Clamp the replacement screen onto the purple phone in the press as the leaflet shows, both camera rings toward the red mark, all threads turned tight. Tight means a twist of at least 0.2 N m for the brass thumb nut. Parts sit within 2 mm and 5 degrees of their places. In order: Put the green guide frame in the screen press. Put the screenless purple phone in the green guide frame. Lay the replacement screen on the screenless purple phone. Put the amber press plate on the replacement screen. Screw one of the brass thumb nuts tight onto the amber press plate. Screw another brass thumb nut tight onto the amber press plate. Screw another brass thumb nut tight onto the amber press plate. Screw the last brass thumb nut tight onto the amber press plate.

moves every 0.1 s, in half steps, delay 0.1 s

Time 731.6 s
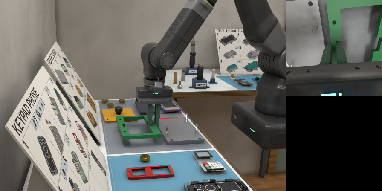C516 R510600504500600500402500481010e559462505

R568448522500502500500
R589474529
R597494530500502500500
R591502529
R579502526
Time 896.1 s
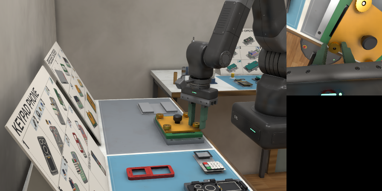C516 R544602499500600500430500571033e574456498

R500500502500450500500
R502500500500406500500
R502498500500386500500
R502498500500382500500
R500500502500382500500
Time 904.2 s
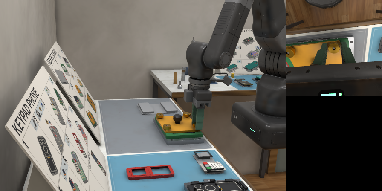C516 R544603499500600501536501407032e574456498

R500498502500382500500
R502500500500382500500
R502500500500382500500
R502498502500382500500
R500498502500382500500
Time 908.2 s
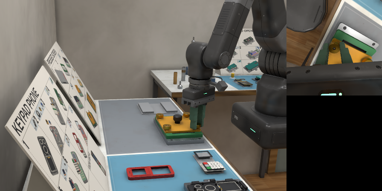C516 R544603499500600500414500450025e574456498

R500500500500618502500
R500500502500618502500
R500500502500618500500
R500500500500610500500
R500500500500568502500
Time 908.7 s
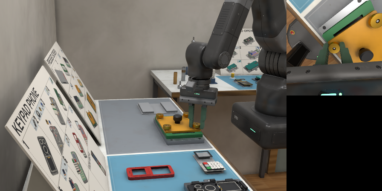C516 R544603499500600500417500555025e573456498

R502500500500524502500
hold
R502500500500500500500
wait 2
R502500500500500500510
R502500500500500500508
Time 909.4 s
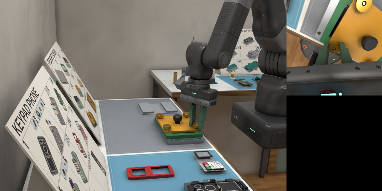C516 R544603499500600500429500571025e574456498

hold
hold
R500500502500492500500
R500500502500454500500
R500500502500414500500
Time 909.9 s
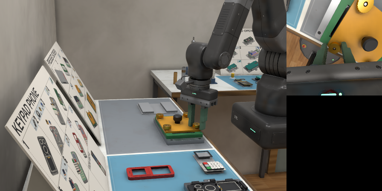C516 R544603499500600500420500560033e573456498

R502498500500394500500
R502498500500392500500
R502500500500392500500
R500500502500392500500
R500500502500390500500
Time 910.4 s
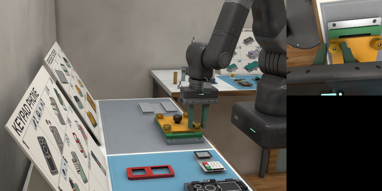C516 R544603499500600500407500463033e573456498

R502498500500390500500
R502498500500392500500
R500500500500392500500
R500500502500392500500
R502500502500392500500
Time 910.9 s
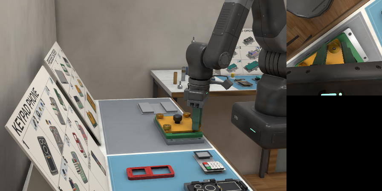C516 R544603499500600500484500401033e573456498

R502498500500392500500
R502498500500398500484
R500500500500436500500
R500500502500478500500
hold
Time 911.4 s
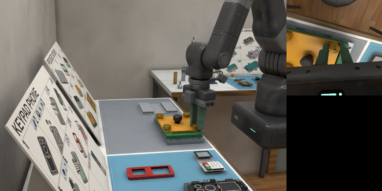C516 R544603499500600500551500414025e573456498

R500500500500508500490
R500500500500546500490
R500500500500588500500
R500500500500606500500
R500500500500608500500
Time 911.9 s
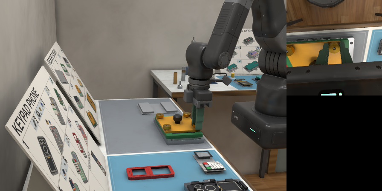C516 R544603499500600500499500400025e573456498

R500500500500608500500
R500500500500608500500
R500500500500610500500
R500500500500610500500
R500500500500608500500
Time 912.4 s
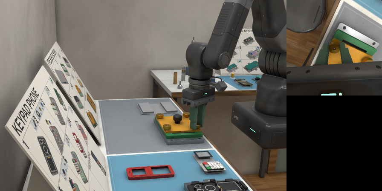C516 R544603499500600500414500450025e573456498

R500500500500608500500
R500500500500608500500
R500500500500610500500
R500500500500610500500
R502500502500602500500
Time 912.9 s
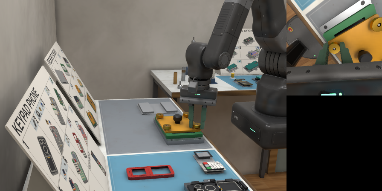C516 R544603499500600500412500547025e573456498

R502498502500566500500
hold
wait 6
R502498502500502500513
hold
hold
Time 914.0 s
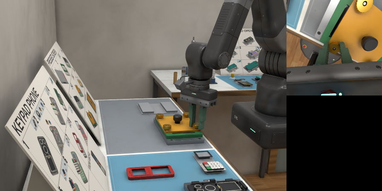C516 R544603499500600500429500571025e573456498

hold
R502498500
hold
hold
hold
R500490502
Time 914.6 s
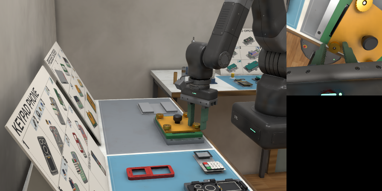C516 R545603499500600500430500571038e574456498

R500476502
R498456502500498502500
R493438503500496502540
R481426507500492500540
R466420511500486500540
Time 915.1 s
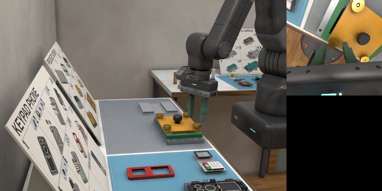C516 R543592500500600500428500569038e586449507

R449424515500484500540
R441430518500486500540
R443442516500490500532
R451452515500492500500
R464466511
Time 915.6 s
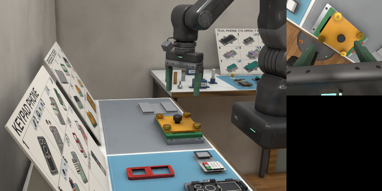C516 R529573504500600499420500560109e592446514

R479480507
R492492503
hold
hold
hold
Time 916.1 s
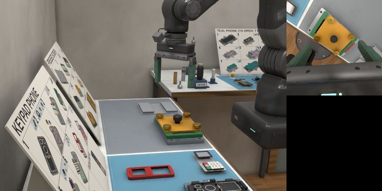C516 R525569505500600500419500559110e591447515

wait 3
R500500500
hold
hold
R502500500
hold
hold
